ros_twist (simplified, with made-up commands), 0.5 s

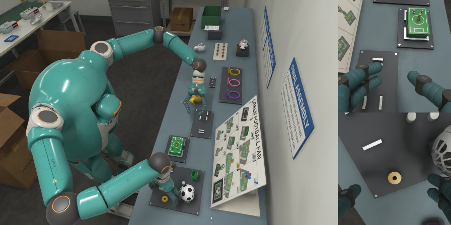R 461 -269 60, -1 -1 -100, 94 -33 0, 99, tips 0 -59 145, 12 57 147, -12 57 146. L 517 168 107, 1 -58 -82, -100 -1 0, 37, tips 0 28 145, 12 -26 147, -12 -27 147. Base. Camera 618 -634 936, -20 67 -72, 97 23 -6

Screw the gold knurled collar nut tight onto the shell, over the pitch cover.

right_twist: {linear: {x: 0.000, y: -0.002, z: -0.018}, angular: {x: 0.00, y: 0.00, z: 0.00}}
right_gripper: {position: 0.089}
right_thumb: {thumb_x: 0.000, thumb_y: 0.018, thumb_z: 0.000}
right_index: {index_x: 0.000, index_y: -0.014, index_z: -0.002}
right_middle: {middle_x: 0.000, middle_y: -0.018, middle_z: 0.000}
left_twist: {linear: {x: 0.000, y: 0.000, z: 0.000}, angular: {x: 0.00, y: 0.00, z: 0.00}}
left_gripper: {position: 0.037}
left_thumb: {thumb_x: 0.000, thumb_y: 0.000, thumb_z: 0.000}
left_index: {index_x: 0.000, index_y: 0.000, index_z: 0.000}
left_middle: {middle_x: 0.000, middle_y: 0.000, middle_z: 0.000}
cmd_vel: {linear: {x: 0.000, y: 0.000}, angular: {z: 0.000}}
